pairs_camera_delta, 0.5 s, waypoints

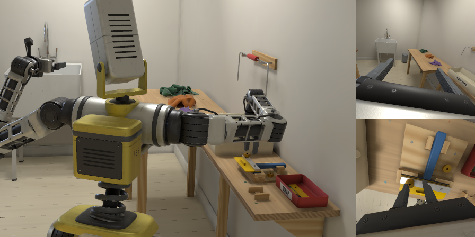R 286 120 1842, -4 96 26, 60 23 -76, 35. L -499 -216 1808, 17 -18 97, 98 14 -15, 110. Base. Camera 1495, 4 -96 -26

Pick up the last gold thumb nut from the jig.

R: position x=+36 y=+24 z=-36 rotation rx=+2.5 ry=-60.4 rz=-16.4 | L: position x=+0 y=+0 z=+0
